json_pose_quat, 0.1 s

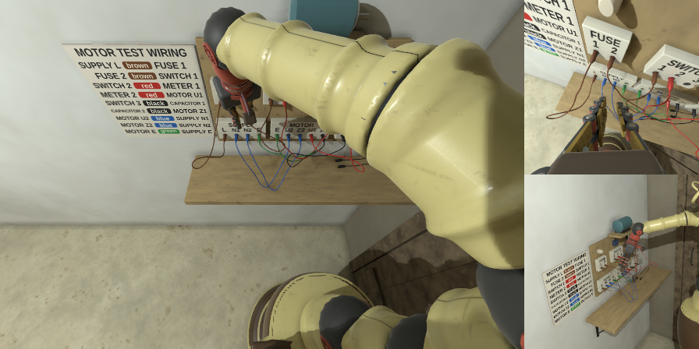R 530 226 358, 46 1 -89, 30 -94 14, 21. Base. Camera 47 190 742, 59 -3 -81, -4 -100 0
{"arm": {"position": [0.530, 0.226, 0.358], "rotation": [0.034, 0.958, 0.164, 0.232], "gripper": 0.021}, "base": [0.000, 0.000, 0.000]}

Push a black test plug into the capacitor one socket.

{"arm": {"position": [0.509, 0.173, 0.350], "rotation": [0.048, 0.943, 0.242, 0.222]}}
